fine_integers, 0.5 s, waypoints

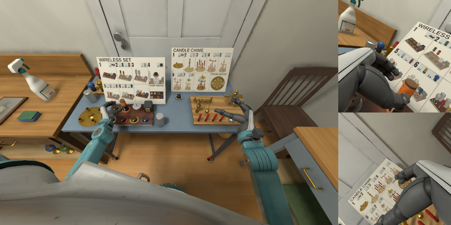R 491 -120 261, 61 79 -6, 79 -61 -6, 96, tips 15 -12 123, 21 106 124, 4 106 125. L 465 438 103, 93 -16 -34, -21 -97 -10, 43, tips 15 -18 125, 21 -76 125, 4 -76 125. Base. Camera 122 21 626, 58 17 -80, 28 -96 0
49120,-12008,26113,-17336,-7962,-15959,9600,1500,-1201,12307,2122,10563,12425,403,10632,12533,46512,43835,10323,25136,-3525,17843,4342,1545,-1753,12467,2132,-7592,12541,398,-7597,12542,0,0,0

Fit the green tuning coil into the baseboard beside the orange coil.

49145,-12015,26088,-17347,-7959,-15955,9600,1500,-1198,12309,2123,10560,12426,403,10630,12534,42511,39582,17131,24068,-6171,16197,4362,1530,-1767,12467,2152,-7632,12539,474,-7671,12537,4,-3,-1
